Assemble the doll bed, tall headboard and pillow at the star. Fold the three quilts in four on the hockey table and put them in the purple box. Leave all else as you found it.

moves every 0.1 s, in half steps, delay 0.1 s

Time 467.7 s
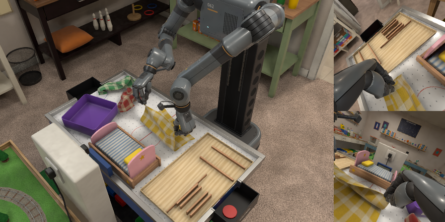C544 R467739520498592461431470434000t514544622i524548624m506550627r487547621e494721643 L505743473467588535441452565000t516461624i524450625m506452625r487453621e574630487

R533520521499508507500 L516518510
R532522522497508508500 L516518510500504500500
R532524522497510508500 L518520509500506500500
R531526520496510509500 L519522510501506502500e516514487
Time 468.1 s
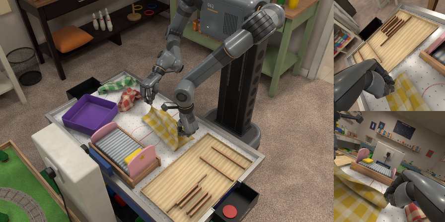C544 R474744525490591459428465440000t514544622i524548624m506550627r487547621e504724647 L508747475469588537444452567000t516461624i524450625m506452625r487453621e575630486

R530526518495508512500 L520522512504506503500e521516484
R530528518495506512500 L519524510504506503500e523520484
R528530519495508512500 L519524510501506502500e523522484
R528530519495508512500 L520526512501506502500e519522485
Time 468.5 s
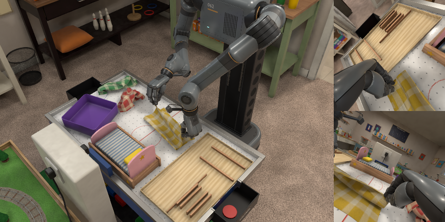C544 R480750530479588457428456446000t514544622i524548624m506551627r487547621e518727653 L513752478470587540448450569000t516461624i524450625m506452625r487453621e580635483

R529530517497506511500 L521526514504506503500e522520486
R524528515496506509500 L517524511503506501500e520522487
R519524510496506509500 L514520510503504501500e517522489
R515518508 L511514508501502502500e516516492
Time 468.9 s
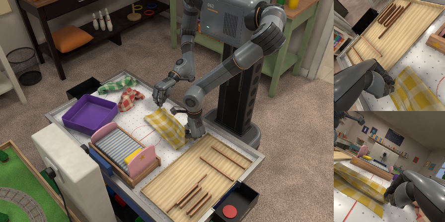C544 R485755533471585455429450451000t514544622i524548624m506551627r487547621e525726655 L516757480470586542451448570000t516461624i524450625m506452625r487453621e583638481

R510512506499502503500 L507510505501502502500e512514494
Le507508496
R501502502
L500500500
